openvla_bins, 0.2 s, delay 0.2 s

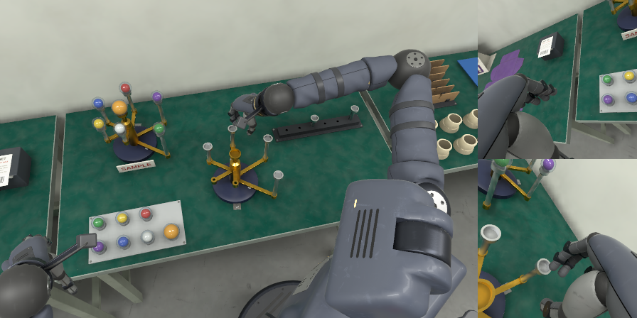R 13 -97 1017, -1 53 85, -66 -64 39, 37, tips 15 21 124, 24 73 126, 7 73 125, -10 40 66, -21 39 60. L -359 212 687, 0 53 85, 67 63 -39, 96, tips 15 12 123, 21 -106 124, 4 -106 125, -13 -107 122, -28 -104 102. Base. Camera 1008, 1 -53 -85

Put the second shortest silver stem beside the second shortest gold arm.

167 116 142 128 128 128 97 128 128 128 128 128 128 128 128 128 128 128 128 128 128 128 128 128 128 128 128 128 255 128 128 128 128 128 128 128 128 128 128 128 128 128 128 128 128 128 128
